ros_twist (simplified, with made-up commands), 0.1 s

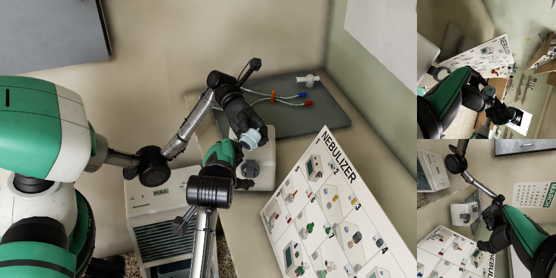R 486 -13 245, 65 35 -67, -34 93 15, 33, tips 15 14 125, 15 80 125, 6 44 74, -10 40 66, -21 39 60. L 534 76 264, -23 -93 29, -60 37 71, 17, tips 15 -25 124, 15 -69 125, 7 -45 63, -11 -42 56, -22 -42 51. Base. Camera 363 -643 867, 8 77 -64, 99 -15 -7

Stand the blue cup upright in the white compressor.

right_twist: {linear: {x: -0.029, y: 0.039, z: 0.044}, angular: {x: -0.23, y: -0.45, z: 0.50}}
right_gripper: {position: 0.033}
right_thumb: {thumb_x: 0.000, thumb_y: 0.000, thumb_z: 0.000}
right_index: {index_x: 0.000, index_y: 0.000, index_z: 0.000}
right_middle: {middle_x: 0.000, middle_y: 0.000, middle_z: 0.000}
right_ring: {ring_x: 0.000, ring_y: 0.000, ring_z: 0.000}
right_little: {little_x: 0.000, little_y: 0.000, little_z: 0.000}
left_twist: {linear: {x: 0.000, y: 0.000, z: 0.000}, angular: {x: 0.00, y: 0.00, z: 0.00}}
left_gripper: {position: 0.002}
left_thumb: {thumb_x: 0.000, thumb_y: 0.000, thumb_z: 0.000}
left_index: {index_x: 0.000, index_y: 0.000, index_z: 0.000}
left_middle: {middle_x: 0.000, middle_y: 0.000, middle_z: 0.000}
left_ring: {ring_x: 0.000, ring_y: 0.000, ring_z: 0.000}
left_little: {little_x: 0.000, little_y: 0.000, little_z: 0.000}
cmd_vel: {linear: {x: 0.000, y: 0.000}, angular: {z: 0.00}}
